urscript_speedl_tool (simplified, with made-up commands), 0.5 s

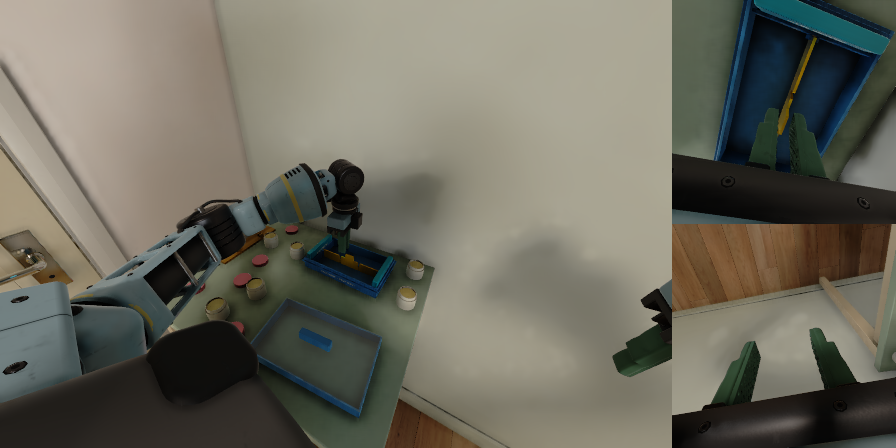R 348 260 114, 6 99 13, -89 0 46, 50. L 22 395 511, 0 100 0, 44 0 90, 13. Base. Head 41 32. Camera 802, 0 53 85, 100 0 0

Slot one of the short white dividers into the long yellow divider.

right: speedl(in_tool([0.000, 0.000, 0.000, 0.00, 0.00, 0.00]), a=5)
right: rq_move(140)
left: speedl(in_tool([0.177, -0.015, -0.005, 0.00, 0.00, -0.72]), a=5)
left: rq_move(214)
set_base([0.000, 0.000, 0.000])
set_head([0.00, 0.00])
